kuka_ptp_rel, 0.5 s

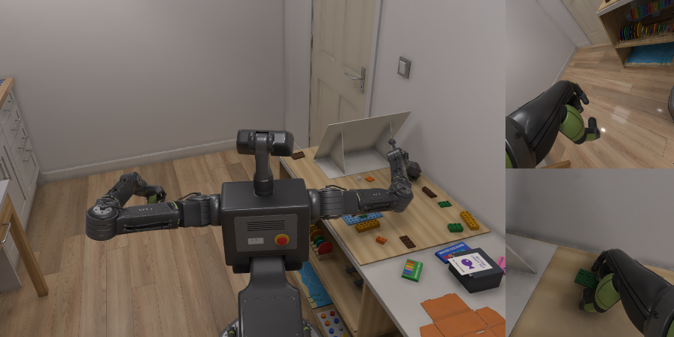R joints 51 65 -41 60 37 -64 88, 543 -683 6, 40 2 -92, 8 -100 1, 24, tips 16 20 106, 17 74 107, 6 43 74, -10 40 66, -22 39 60. L joints 62 125 -67 129 115 -45 -23, 279 422 92, 1 1 -100, -92 39 -1, 18, tips 17 -24 106, 17 -70 108, 7 -44 74, -10 -40 66, -21 -39 59. Torso joints 252. Base. Camera -1118 30 1118, 85 0 -52, -3 -100 -5

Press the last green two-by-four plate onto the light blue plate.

R: PTP_REL {A1 -0.08, A2 -0.07, A3 -0.01, A4 -0.11, A5 -0.03, A6 0.14, A7 0.03}
R: GRIP(16.3)
R: SET_thumb({thumb_x 0.4, thumb_y 4.4, thumb_z 0.1})
R: SET_index({index_x 0.7, index_y -6.3, index_z 0.2})
L: GRIP(17.9)
